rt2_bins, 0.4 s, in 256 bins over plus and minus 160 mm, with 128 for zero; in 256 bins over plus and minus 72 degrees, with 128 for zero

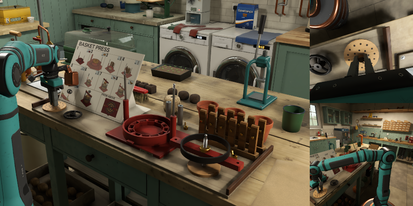R 336 525 40, 0 0 -100, -31 95 0, 16. Camera 15 -969 660, 45 80 -39, 87 -49 0

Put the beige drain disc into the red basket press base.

0 129 125 206 128 128 128 255
